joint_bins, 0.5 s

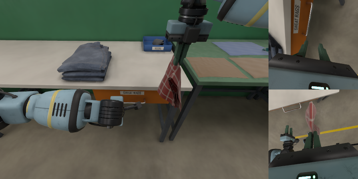R joints 146 25 -92 74 -71 103 51, 575 -153 1045, -1 0 -100, -1 -100 0, 5. L joints 116 26 -99 114 -140 83 5, 553 68 800, 63 0 -77, -77 0 -63, 36. Torso joints 321. Base. Head 0 42. Camera 225 0 1228, 74 0 -67, 0 -100 0

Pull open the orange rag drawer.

128 128 128 128 128 128 128 11 110 98 111 70 78 96 135 84 127 128 128 128 128 128
